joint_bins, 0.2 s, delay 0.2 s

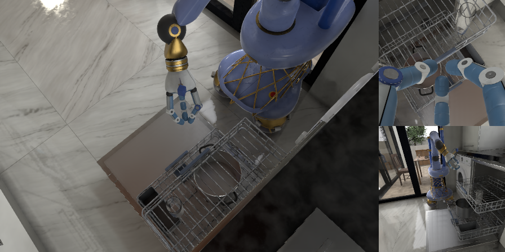R joints 3 32 5 83 41 49 41, 667 136 835, 35 53 -77, 51 -80 -32, 13, tips 0 -15 147, 12 7 146, -12 7 146. Torso joints 302. Camera 879 436 1574, -25 -34 -91, -74 67 -5

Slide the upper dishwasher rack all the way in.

128 128 128 128 128 128 128 24 128 128 128 128 128 128 128 128 128 115
